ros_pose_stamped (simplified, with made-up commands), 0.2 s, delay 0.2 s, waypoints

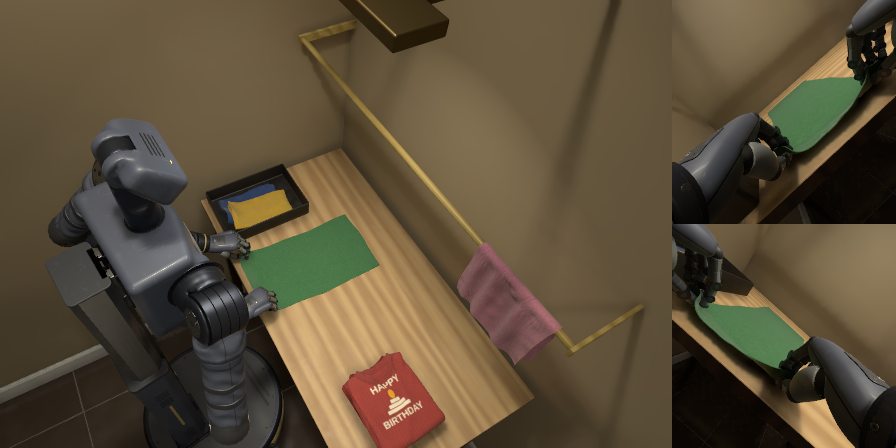R 278 -22 823, 43 4 -90, 90 9 43, 0, tips 15 45 122, 21 56 125, 5 53 124, -13 50 121, -28 52 110. L 309 167 824, 40 -18 -90, -82 36 -44, 0, tips 15 -44 122, 21 -55 125, 4 -56 124, -13 -50 121, -28 -53 109. Base. Camera -45 -696 2248, 39 44 -81, 79 -61 4
right_pose: {position: {x: 0.2782, y: -0.0221, z: 0.8231}, orientation: {x: 0.654, y: 0.723, z: 0.163, w: 0.151}}
right_gripper: {position: 0.0000}
right_thumb: {thumb_x: 0.0153, thumb_y: 0.0446, thumb_z: 0.1225}
right_index: {index_x: 0.0214, index_y: 0.0559, index_z: 0.1254}
right_middle: {middle_x: 0.0046, middle_y: 0.0532, middle_z: 0.1244}
right_ring: {ring_x: -0.0129, ring_y: 0.0499, ring_z: 0.1213}
right_little: {little_x: -0.0278, little_y: 0.0522, little_z: 0.1096}
left_pose: {position: {x: 0.3092, y: 0.1668, z: 0.8240}, orientation: {x: -0.531, y: 0.817, z: -0.191, w: 0.122}}
left_gripper: {position: 0.0000}
left_thumb: {thumb_x: 0.0148, thumb_y: -0.0441, thumb_z: 0.1217}
left_index: {index_x: 0.0212, index_y: -0.0554, index_z: 0.1252}
left_middle: {middle_x: 0.0037, middle_y: -0.0556, middle_z: 0.1239}
left_ring: {ring_x: -0.0126, ring_y: -0.0500, ring_z: 0.1209}
left_little: {little_x: -0.0280, little_y: -0.0532, little_z: 0.1091}
base: {forward: 0.0000, left: 0.0000, turn_left: 0.000}

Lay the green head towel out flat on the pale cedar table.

right_pose: {position: {x: 0.2828, y: -0.0218, z: 0.8256}, orientation: {x: 0.653, y: 0.722, z: 0.169, w: 0.151}}
right_gripper: {position: 0.0117}
right_thumb: {thumb_x: 0.0150, thumb_y: 0.0316, thumb_z: 0.1249}
right_index: {index_x: 0.0211, index_y: 0.0613, index_z: 0.1254}
right_middle: {middle_x: 0.0037, middle_y: 0.0611, middle_z: 0.1256}
right_ring: {ring_x: -0.0129, ring_y: 0.0609, ring_z: 0.1215}
right_little: {little_x: -0.0278, little_y: 0.0606, little_z: 0.1091}
left_pose: {position: {x: 0.3141, y: 0.1638, z: 0.8265}, orientation: {x: -0.530, y: 0.816, z: -0.193, w: 0.125}}
left_gripper: {position: 0.0148}
left_thumb: {thumb_x: 0.0152, thumb_y: -0.0306, thumb_z: 0.1244}
left_index: {index_x: 0.0211, index_y: -0.0622, index_z: 0.1255}
left_middle: {middle_x: 0.0037, middle_y: -0.0621, middle_z: 0.1254}
left_ring: {ring_x: -0.0126, ring_y: -0.0621, ring_z: 0.1218}
left_little: {little_x: -0.0279, little_y: -0.0639, little_z: 0.1091}
